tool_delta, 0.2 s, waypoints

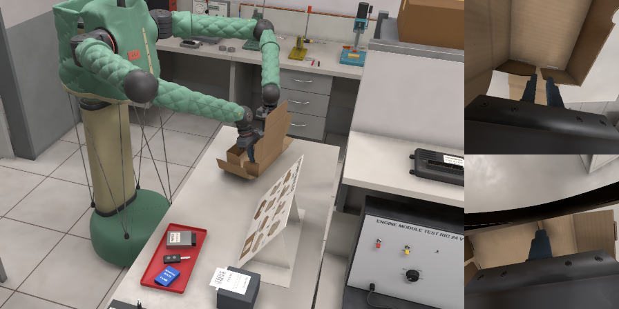R 136 1090 1633, 27 95 -15, -51 1 -86, 0. L 215 1092 1873, 0 100 0, -85 -1 53, 19. Base. Camera 1180, 2 55 84, 100 -4 0

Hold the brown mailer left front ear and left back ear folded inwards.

R499500506499500500500 L500499516500500499501 B500500500
